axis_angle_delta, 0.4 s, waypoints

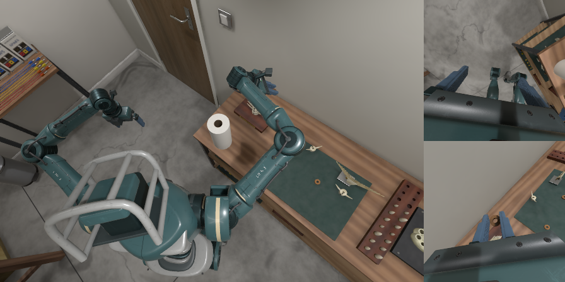R 545 -427 280, 17 -72 -67, -98 -22 -1, 23. L 418 214 252, 0 0 -100, 0 -100 0, 110. Base. Camera 22 -289 1032, 36 14 -92, 4 -99 -14

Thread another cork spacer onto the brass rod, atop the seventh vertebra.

right position: 3.6 3.4 0.7; rotation: 0.00 0.01 1.00 7.9; gripper: 1.7
